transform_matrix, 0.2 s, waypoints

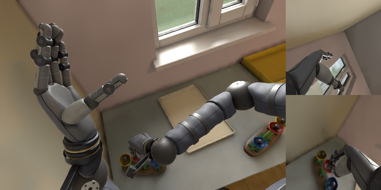R 431 181 169, 0 22 -98, 99 13 3, 11, tips 15 31 124, 24 57 125, 6 58 125, -10 42 56, -22 42 51. L 401 171 682, 5 -80 60, -71 -45 -55, 96, tips 15 12 123, 21 -106 124, 4 -106 125, -13 -107 122, -28 -104 102. Camera 193 171 811, 59 -20 -78, -50 -85 -17
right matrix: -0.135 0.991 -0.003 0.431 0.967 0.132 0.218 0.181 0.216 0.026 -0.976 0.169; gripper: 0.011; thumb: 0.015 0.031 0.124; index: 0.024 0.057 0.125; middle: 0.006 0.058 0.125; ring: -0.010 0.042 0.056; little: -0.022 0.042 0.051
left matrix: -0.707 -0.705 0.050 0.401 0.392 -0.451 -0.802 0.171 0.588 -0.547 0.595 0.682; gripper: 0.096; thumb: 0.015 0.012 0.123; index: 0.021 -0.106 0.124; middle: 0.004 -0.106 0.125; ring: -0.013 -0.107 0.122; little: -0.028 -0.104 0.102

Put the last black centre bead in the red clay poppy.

right matrix: -0.135 0.991 -0.003 0.431 0.967 0.132 0.218 0.180 0.217 0.027 -0.976 0.167; gripper: 0.000; thumb: 0.016 0.043 0.120; index: 0.023 0.052 0.123; middle: 0.006 0.053 0.123; ring: -0.011 0.043 0.056
left matrix: -0.707 -0.705 0.051 0.401 0.392 -0.451 -0.802 0.171 0.588 -0.547 0.595 0.682
